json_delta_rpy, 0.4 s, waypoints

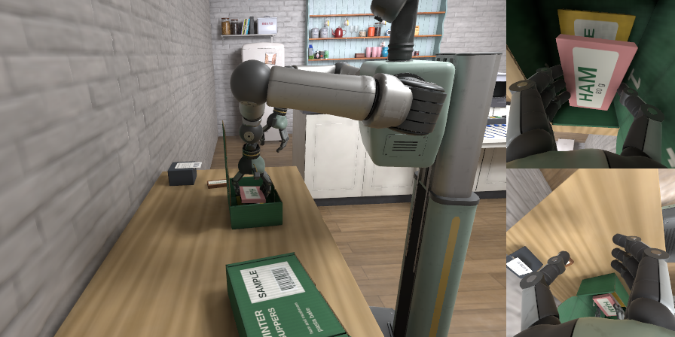R 461 -403 155, 24 0 -97, -95 18 -24, 65, tips 0 -42 145, 23 41 146, 0 41 146, -23 41 147. L 490 -55 78, 6 -19 -98, 95 30 0, 79, tips 0 50 145, 23 -46 147, 0 -47 147, -23 -40 147. Base. Camera 287 978 541, 18 -93 -34, -98 -18 -3

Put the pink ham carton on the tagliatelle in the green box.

{"right": {"position": {"x": -0.5, "y": -1.5, "z": -0.6}, "thumb": {"thumb_x": 0.0, "thumb_y": 0.1, "thumb_z": 0.0}, "index": {"index_x": 0.0, "index_y": -0.2, "index_z": 0.0}, "middle": {"middle_x": 0.0, "middle_y": 0.8, "middle_z": 0.1}, "ring": {"ring_x": 0.0, "ring_y": 0.7, "ring_z": 0.0}}, "left": {"position": {"x": 0.1, "y": -0.1, "z": -29.8}, "rotation": {"roll": -2.5, "pitch": -1.1, "yaw": 0.1}, "grip": 0.51, "thumb": {"thumb_x": 0.0, "thumb_y": -12.0, "thumb_z": -0.2}, "index": {"index_x": 0.0, "index_y": 9.0, "index_z": -0.2}, "middle": {"middle_x": 0.0, "middle_y": 7.8, "middle_z": -0.1}, "ring": {"ring_x": 0.0, "ring_y": 1.2, "ring_z": 0.0}}, "base": {"forward": -0.1, "left": -0.1, "turn_left": 0.0}}
